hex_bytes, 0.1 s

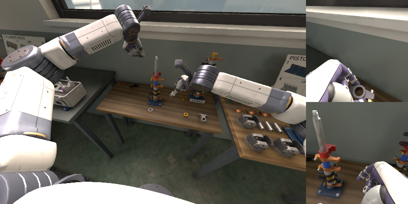R 114 358 437, -46 87 19, 38 0 93, 45, tips 16 5 124, 15 88 126, 6 44 74, -10 40 66, -21 39 60. L -71 226 599, 38 87 32, 63 0 -77, 14, tips 15 -26 124, 15 -65 125, 7 -45 63, -10 -43 56, -22 -42 51. Base. Head 12 46. Camera 581, 0 72 69, 100 0 0

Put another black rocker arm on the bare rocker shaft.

80080080080080080086B8008008008008008008008008008008008008008008008AC8EE7E17A77F087FFF5800800800800800800800800800800800800800800800800800800800800
